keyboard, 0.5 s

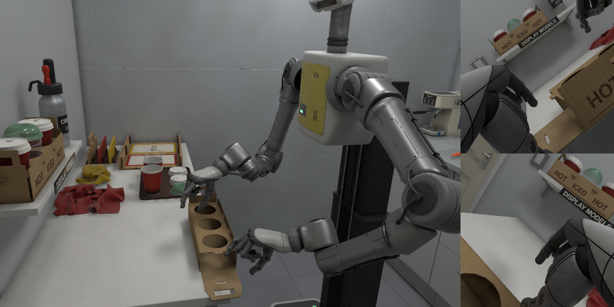R -113 543 1081, -35 91 -23, -75 -42 -51, 35, tips 13 15 134, 17 86 135, 6 47 80, -11 35 73. L 45 598 862, -59 81 1, 81 59 -2, 46, tips 12 -8 134, 16 -94 136, 6 -47 81, -11 -36 72. Base. Camera 1505, 1 31 95, 100 -2 0

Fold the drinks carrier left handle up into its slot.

R> a6 f24 s1 x1 L> a31 f38 s22 q1 j2
